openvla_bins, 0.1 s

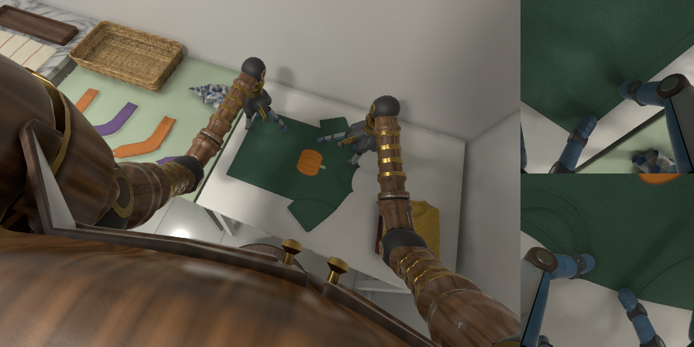R 382 -81 1006, 0 41 91, 38 -84 38, 51, tips 0 -35 179, 146 0 158, 0 35 179, -143 0 160. L -21 -230 1072, 0 41 91, -37 85 -38, 49, tips 0 35 179, 144 0 159, 0 -34 179, -146 0 157. Base. Camera 916, 0 -41 -91

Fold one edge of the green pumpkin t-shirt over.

128 129 130 128 128 128 66 128 128 128 128 128 128 128 128 128 128 128 128 128 129 130 128 128 128 64 128 128 128 128 128 128 128 128 128 128 128 128 128 128 128
